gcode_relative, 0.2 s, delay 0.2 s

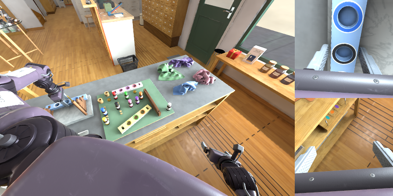R 370 -259 54, 64 0 -77, 1 -100 0, 110. L 258 752 55, 0 0 -100, -65 -76 0, 58. Base. Camera 120 34 654, 56 25 -79, 41 -91 0

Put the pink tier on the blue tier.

T2 G91 G1 X1.1 Y-1.1 Z18.0 A-0.3 B-0.5 C-0.1 S61.2
